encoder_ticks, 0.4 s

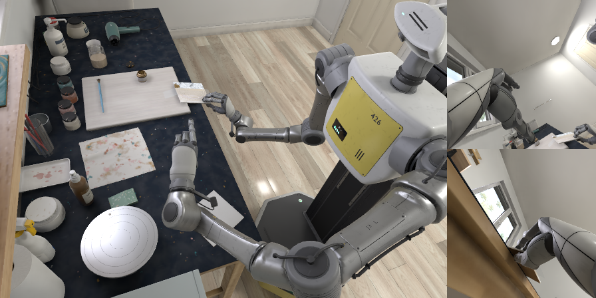R joints -16 2 26 85 13 54 -4, 383 -597 -1, 80 -60 0, 0 0 100, 0, tips 17 40 134, 25 58 136, 7 56 136, -11 53 132. L joints 75 30 -93 77 32 59 50, 583 -149 264, -30 -88 -37, 9 36 -93, 73, tips 9 10 133, 16 -111 135, 6 -47 80, -11 -43 72. Torso joints 671. Camera 744 410 927, -28 -58 -76, -94 34 9
1866,2070,2349,3017,2197,2667,1997,0,17,40,134,25,58,136,7,56,136,-11,53,132,2899,2393,993,2924,2415,2719,2615,73,9,10,133,16,-111,135,6,-47,80,-11,-43,72,671

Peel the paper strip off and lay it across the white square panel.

1876,2071,2351,3001,2195,2698,1987,0,19,62,125,23,45,130,6,47,132,-11,48,130,2899,2393,993,2924,2415,2719,2615,73,9,10,133,16,-112,134,6,-47,80,-11,-43,72,671
